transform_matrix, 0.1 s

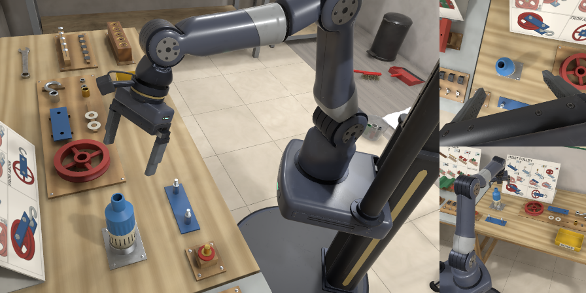R 511 347 1033, 19 34 -92, 88 -47 1, 110. Base. Camera 292 831 1543, 7 -74 -67, -98 -19 10
matrix: 0.430 0.882 0.192 0.511 0.814 -0.470 0.339 0.347 0.390 0.011 -0.921 1.033; gripper: 0.110
base: 0.000 0.000 0.000

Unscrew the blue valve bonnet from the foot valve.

matrix: 0.482 0.861 0.160 0.505 0.819 -0.508 0.268 0.374 0.312 0.002 -0.950 1.025
